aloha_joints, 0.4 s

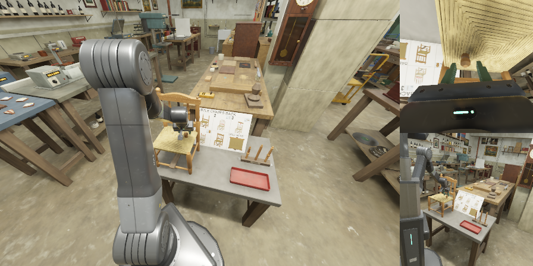R joints 43 34 97 0 23 0, 413 -414 256, 32 -30 -90, 67 75 -1, 48. Torso joints 407. Base. Head -43 42. Camera -108 -59 816, 54 -50 -67, -68 -73 0
[0.742, 0.600, 1.687, -0.008, 0.396, -0.008, 0.44, 0.407, 0.000, 0.000, 0.000, -0.746, 0.734]

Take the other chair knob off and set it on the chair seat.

[0.652, 0.476, 1.606, -0.075, 0.606, 0.127, 0.44, 0.407, 0.000, 0.000, 0.000, -0.746, 0.734]
